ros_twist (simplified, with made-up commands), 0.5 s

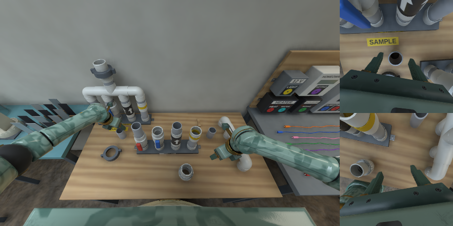R 338 -238 889, 16 8 -98, 42 -91 -1, 75. L 529 318 831, 26 -7 -96, -26 -96 0, 70. Base. Head 0 50. Camera 116 0 1457, 64 0 -77, 0 -100 0

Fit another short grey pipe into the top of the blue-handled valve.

right_twist: {linear: {x: 0.000, y: 0.000, z: 0.000}, angular: {x: 0.00, y: 0.00, z: 0.00}}
right_gripper: {position: 0.075}
left_twist: {linear: {x: -0.003, y: 0.002, z: -0.082}, angular: {x: 0.00, y: 0.00, z: 0.00}}
left_gripper: {position: 0.070}
cmd_vel: {linear: {x: 0.000, y: 0.000}, angular: {z: 0.000}}
head: {pan: 0.00, tilt: 0.00}
